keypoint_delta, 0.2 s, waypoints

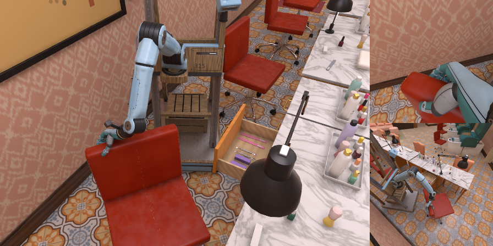R -397 928 802, -52 74 -43, -52 11 84, 59, tips 17 12 125, 20 87 125, 3 86 125, -13 84 122, -27 88 109. Camera 1201, -1 69 72, 100 1 0

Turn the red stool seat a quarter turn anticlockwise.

R458501461531500494524498451t499547484i500472496m501484497r500494499l499499500
